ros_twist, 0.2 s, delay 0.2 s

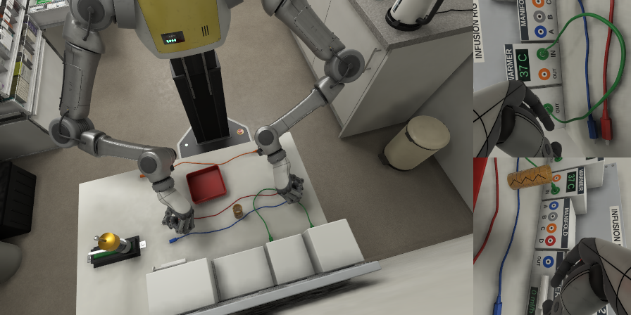R 661 -188 982, 54 -45 -70, 65 76 1, 9, tips 17 33 122, 18 70 123, 6 46 80, -11 44 71. L 641 248 945, 43 68 -59, -86 50 -5, 8, tips 17 -33 122, 18 -68 124, 7 -47 80, -11 -43 71. Base. Camera 870 1 1811, -44 7 -90, 25 97 -5

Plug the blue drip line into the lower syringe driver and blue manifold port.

right_twist: {linear: {x: 0.009, y: -0.036, z: -0.056}, angular: {x: 0.15, y: 0.04, z: -0.65}}
right_gripper: {position: 0.009}
right_thumb: {thumb_x: 0.000, thumb_y: 0.000, thumb_z: 0.000}
right_index: {index_x: 0.000, index_y: 0.000, index_z: 0.000}
right_middle: {middle_x: 0.000, middle_y: 0.000, middle_z: 0.000}
right_ring: {ring_x: 0.000, ring_y: 0.000, ring_z: 0.000}
left_twist: {linear: {x: -0.006, y: 0.003, z: -0.015}, angular: {x: -0.01, y: 0.00, z: 0.55}}
left_gripper: {position: 0.008}
left_thumb: {thumb_x: 0.000, thumb_y: 0.000, thumb_z: 0.000}
left_index: {index_x: 0.000, index_y: 0.000, index_z: 0.000}
left_middle: {middle_x: 0.000, middle_y: 0.000, middle_z: 0.000}
left_ring: {ring_x: 0.000, ring_y: 0.000, ring_z: 0.000}
cmd_vel: {linear: {x: 0.000, y: 0.000}, angular: {z: 0.00}}
